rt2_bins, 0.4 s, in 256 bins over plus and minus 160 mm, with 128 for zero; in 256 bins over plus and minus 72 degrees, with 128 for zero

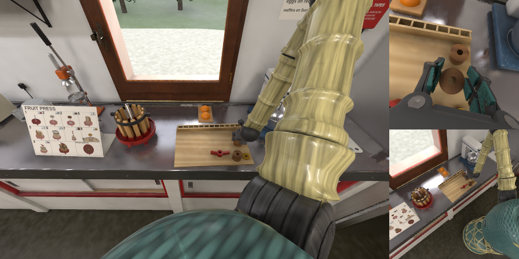R 403 -649 80, 40 -44 -80, -74 -67 0, 53. Base. Head -40 45. Camera 113 -55 752, 54 -45 -71, -64 -77 0

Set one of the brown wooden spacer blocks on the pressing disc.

0 165 161 166 128 128 128 157 128 128 128 128 128
